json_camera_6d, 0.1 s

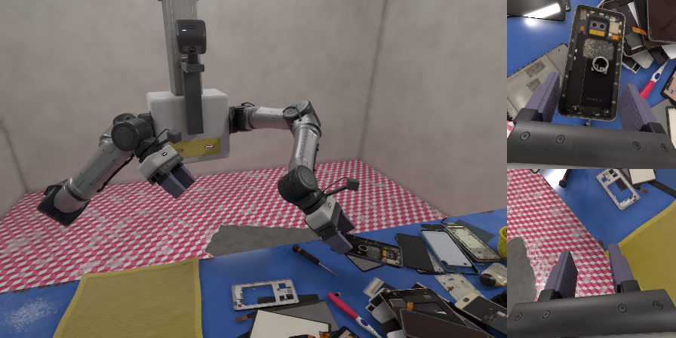R -174 43 715, 68 73 11, -28 39 -88, 42. L 222 165 703, 67 74 3, -38 38 -85, 75. Base. Camera 538, 1 -91 -41
{"right": {"position": [-0.174, 0.043, 0.715], "rotation": [0.679, -0.565, -0.468, -0.281, 0.389, -0.877], "gripper": 0.042}, "left": {"position": [0.222, 0.165, 0.703], "rotation": [0.636, -0.557, -0.534, -0.379, 0.377, -0.845], "gripper": 0.075}, "base": [0.000, 0.000, 0.000]}

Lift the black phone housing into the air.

{"right": {"position": [-0.174, 0.043, 0.715], "rotation": [0.680, -0.565, -0.468, -0.281, 0.389, -0.877], "gripper": 0.042}, "left": {"position": [0.208, 0.156, 0.705], "rotation": [0.588, -0.519, -0.621, -0.519, 0.347, -0.781], "gripper": 0.069}, "base": [0.000, 0.000, 0.000]}
